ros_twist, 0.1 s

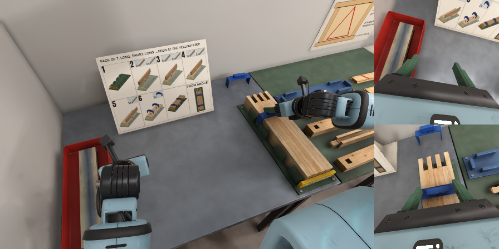R 528 -136 103, 70 0 -72, 1 -100 0, 76. L 445 447 143, 67 -1 -75, -1 -100 0, 85. Base. Camera 97 390 699, 60 -22 -77, -33 -94 1

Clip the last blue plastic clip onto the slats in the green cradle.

right_twist: {linear: {x: 0.071, y: -0.002, z: 0.116}, angular: {x: 0.00, y: 0.00, z: 0.00}}
right_gripper: {position: 0.080}
left_twist: {linear: {x: 0.000, y: 0.000, z: 0.000}, angular: {x: 0.00, y: 0.00, z: 0.00}}
left_gripper: {position: 0.085}
cmd_vel: {linear: {x: 0.000, y: 0.000}, angular: {z: 0.00}}
